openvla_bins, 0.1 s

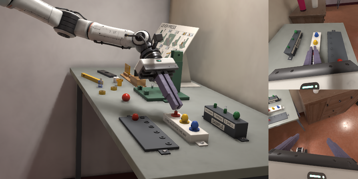R -236 -108 418, 38 91 18, -18 26 -95, 128. L 125 44 976, 37 79 -48, -85 8 -52, 5. Base. Camera 325, 6 -97 -24

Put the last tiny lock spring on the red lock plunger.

128 128 128 128 128 128 255 128 128 128 128 128 128 28 128 128 128
